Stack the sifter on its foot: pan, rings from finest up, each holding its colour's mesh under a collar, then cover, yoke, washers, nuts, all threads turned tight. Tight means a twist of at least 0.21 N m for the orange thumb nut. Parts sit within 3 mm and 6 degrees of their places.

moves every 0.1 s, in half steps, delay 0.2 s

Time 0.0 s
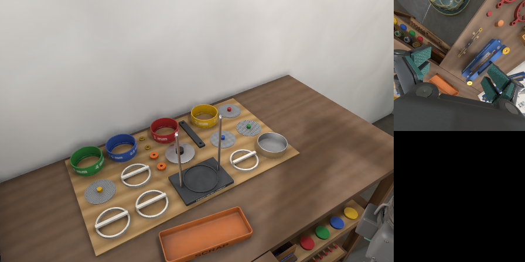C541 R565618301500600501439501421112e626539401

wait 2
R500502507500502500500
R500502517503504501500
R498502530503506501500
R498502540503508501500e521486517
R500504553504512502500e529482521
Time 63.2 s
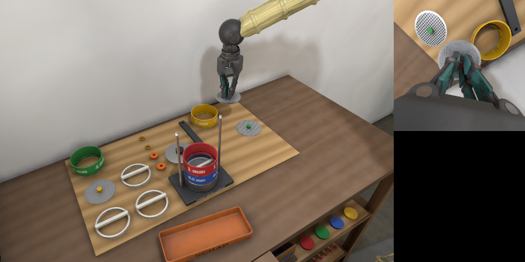C541 R526653483501600500408500540011e635545483

R474436414
R471440414
R471444411
R470446409e467460462
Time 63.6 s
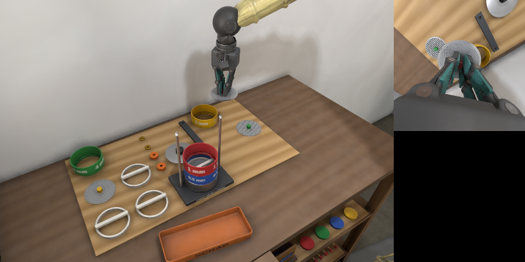C541 R520638466501600501408500540011e631536477

R469448408e465460459
R471452406e463464460
R470454405e462466458
R470458405497500499500e459470457
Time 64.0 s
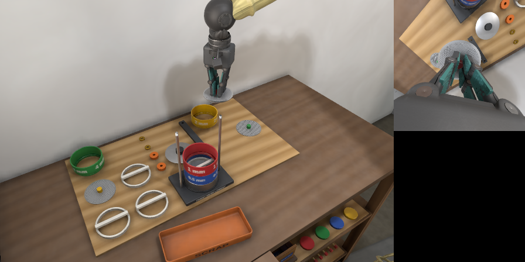C541 R514627446501600501408501540011e624527469

R468462403e458472456
R468466403
R467472401
R470486405
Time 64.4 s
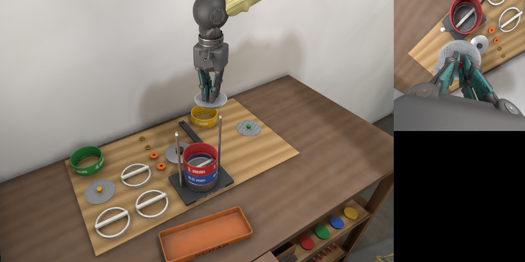C541 R507617426501600500408501540011e615520459

R473500417
R482516445
R492526474
R500520493
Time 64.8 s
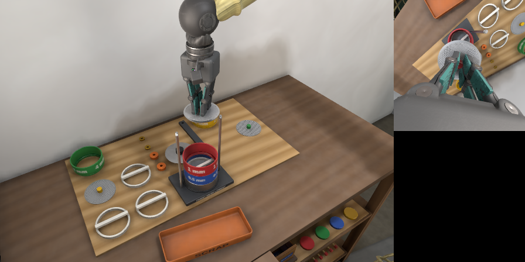C541 R500614406502600500408501540011e605516449

R500510500
hold
hold
hold
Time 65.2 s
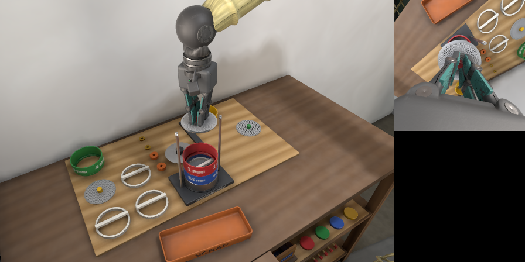C541 R499618402501600500408501540011e602517448

hold
hold
R502526499e492502496
R502554499
R500576500
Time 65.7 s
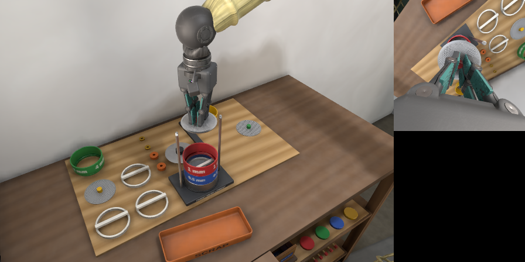C541 R499618402501600500408501540011e602518448

R498584501
R500584500
R502576499
R502558499e479518497
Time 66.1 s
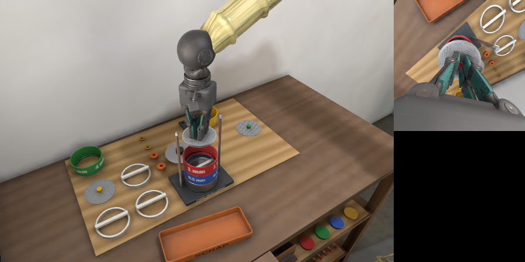C541 R499633402502600500408502540011e596522449

R502540499
R502524499
R500514500
R499508498
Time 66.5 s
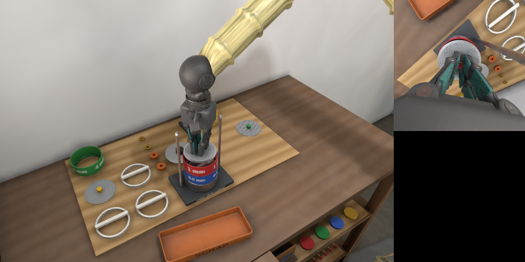C541 R500647402501600500408501540011e592527449

hold
hold
R500500500
R500502500
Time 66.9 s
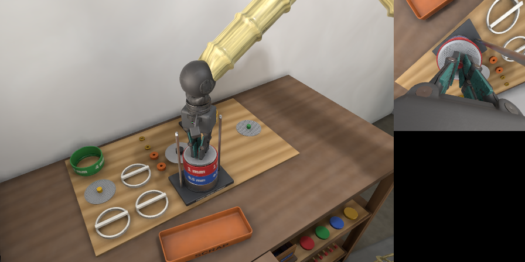C541 R500649402501600500408501540011e590528449

R500502500
R502502499
R502504499
hold
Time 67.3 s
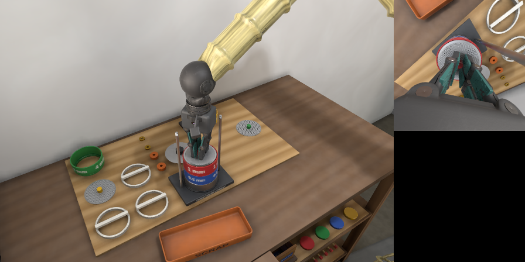C541 R500649402501600500408501540011e590528449

hold
hold
R500514500
R500528500
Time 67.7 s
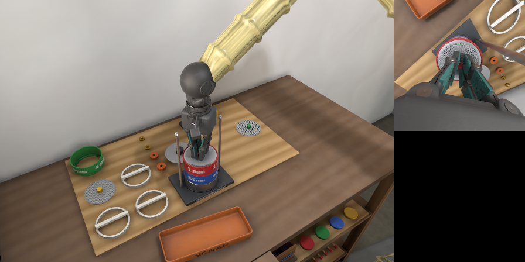C541 R500650402501600500408501540011e590528449

R500534500
R500530500
R500520500
R502510499
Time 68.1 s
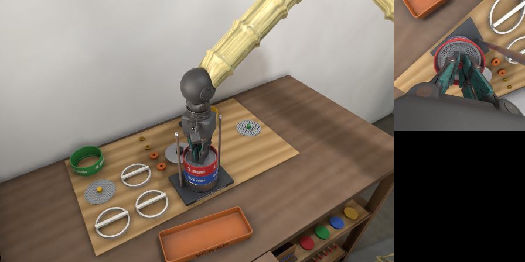C541 R500655402501600500408501540011e588531449

R502504499
hold
hold
R500502500500500500525
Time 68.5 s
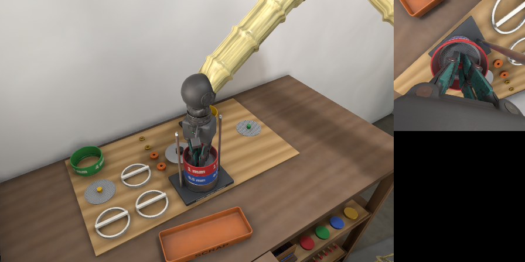C541 R500658402501600500408501540011e587532449

hold
hold
hold
R499498498
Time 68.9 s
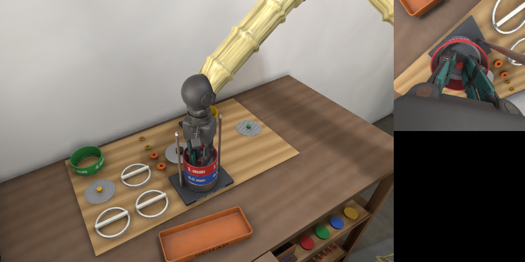C541 R500658402501600500408501540035e587532449

hold
R500484500
R500456500
R500426500e529466497
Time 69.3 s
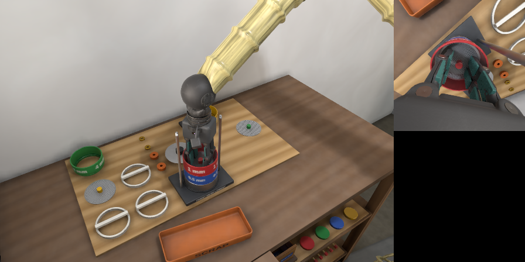C541 R500658402501600500408501540036e587532449

R501406497e535458495
R501398497e537460494
R499398498500504500500e536462493
R489402495500510500500e523464484
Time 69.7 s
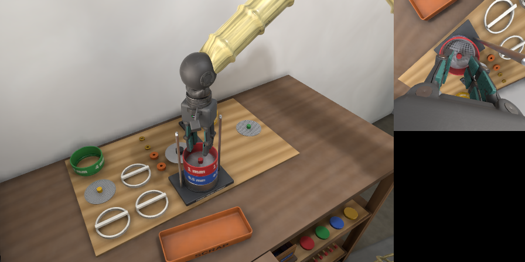C541 R500641402501600500408501540036e593526449

R473408485500520500500e504466471
R451426470501526497500e479474454
R430446458501528497500e455486441
R419474451500528500497e436500434
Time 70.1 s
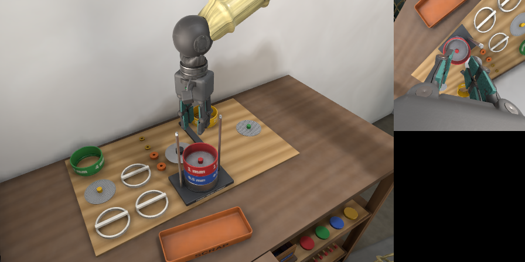C541 R496620400500600500413500550036e598517445

R415498449500528500497e428510433
R418520449501526502500
R423542450501526502500
R433562458501528502500
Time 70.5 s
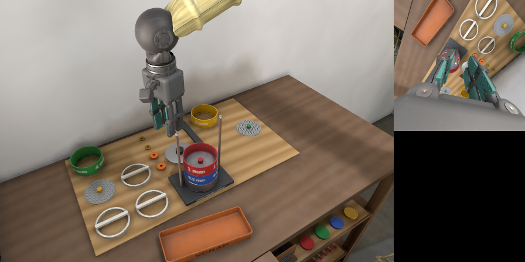C541 R478616390502600500426501567033e586517432

R444578468499528503500
R463592477499526503500
R479600487501524502500e459538475
R491602494501518502500e464536483
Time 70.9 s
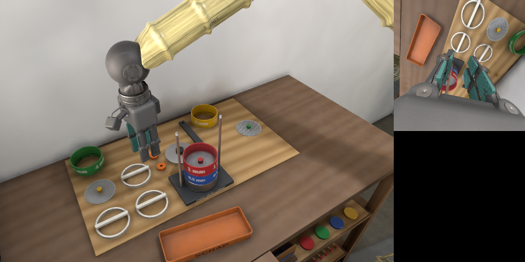C541 R465630382502600500441501580033e570525421

R499604498e469540494
R503600501498502501500e473542499
R502592503
R500572500
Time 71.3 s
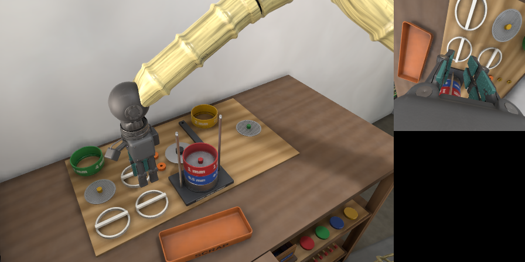C541 R463652380502600500449500586033e562534417

R502552499
R502530499
R500512500
R500504500
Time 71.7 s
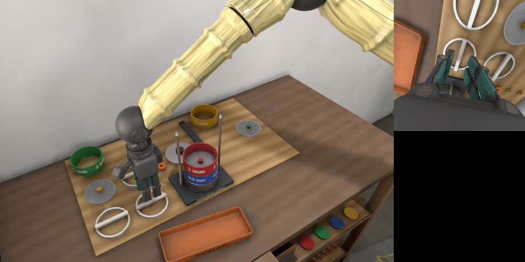C541 R463666380501600500450501586033e557543417

hold
hold
hold
R500524500
R500546500
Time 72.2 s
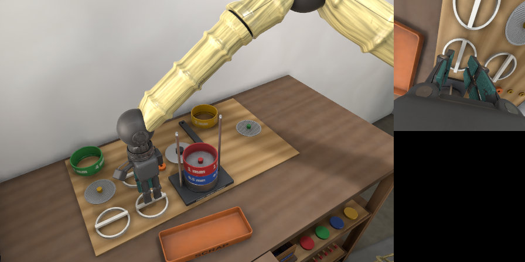C541 R463667380501600500449501586033e556543417

R500550500
R500534500e489512491
R502518499e493504490
R502508499e498502497
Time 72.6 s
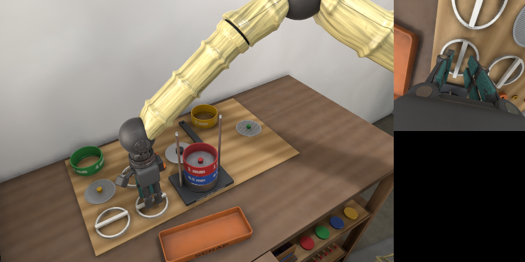C541 R463675381501600500449501586033e554547417

Re498504501
R500502500
hold
R502500499500500500467
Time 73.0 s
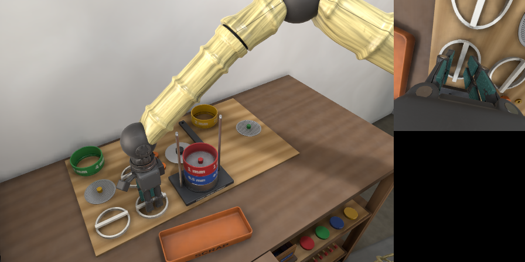C541 R463677381501600500449501586033e553548416

R500500500
hold
hold
R502494499
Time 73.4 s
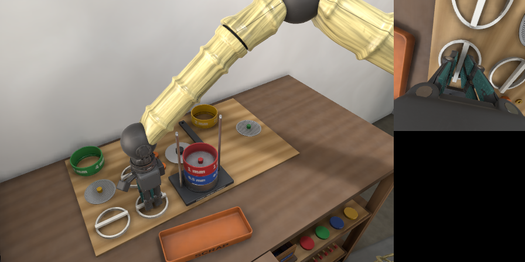C541 R463678380501600500449501586009e553548416

R500466500
R500436500
R500410500
R500396500e531446499
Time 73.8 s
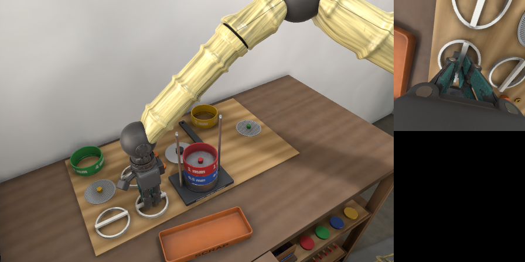C541 R463675380501600500449501586009e554547417

R500392500
R500392500
R500392500
R500392500e531452496
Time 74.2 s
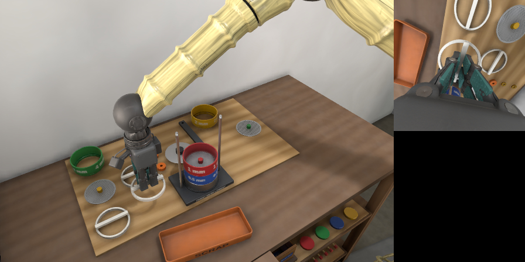C541 R463654381501600500449500586009e561536417

R508396504e534450497
R518398509502498499500
R536406521500496500500
R553416532500496500500
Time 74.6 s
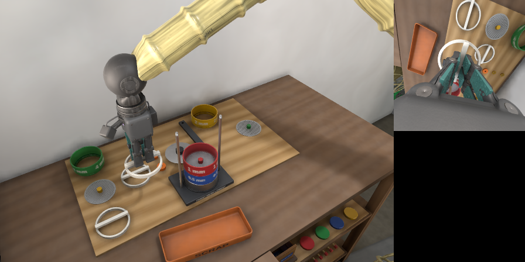C541 R464630381501600500449500586009e568525417

R570434542
R580452547501498497500e580456543
R586472553499496498500e580464547
R589490553499496498500e580472550
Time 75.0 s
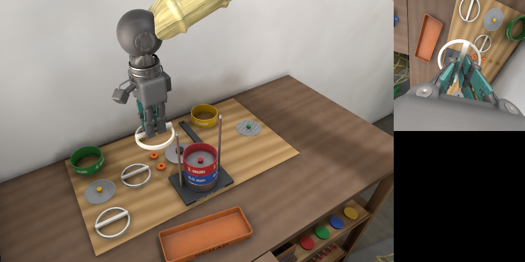C541 R475612388500600500447500585009e582514424

R584510550
R572524543501498497500
R545532528
R521534513
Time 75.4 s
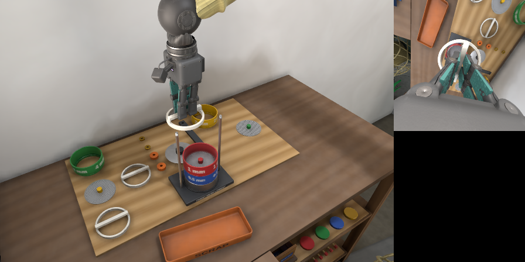C541 R493609398500600500445500584009e599508434

R505524504
R500510500
hold
R502500499
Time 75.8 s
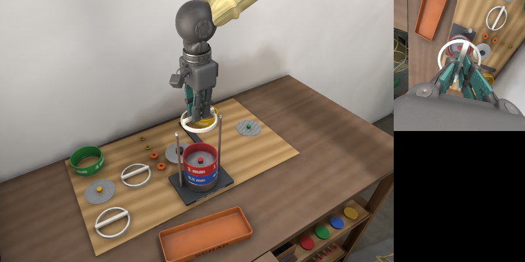C541 R499616402501600500445501583009e603509439

hold
hold
R499524498
R499552498
